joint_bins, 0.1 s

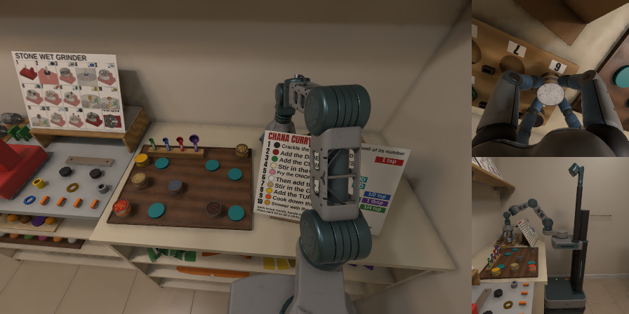R joints 8 -19 31 92 -1 58 -62, 642 59 931, 0 1 -100, 29 96 1, 45, tips 0 -31 157, 32 0 157, 0 33 157, -32 0 157. Torso joints 595. Base. Head 5 48. Camera 19 170 1566, 67 6 -74, 9 -100 0

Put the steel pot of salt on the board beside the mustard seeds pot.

128 128 129 128 128 126 128 49 128 128 128 128 128 128 128 128 128 128 128 128 128 128 128 128 128 128
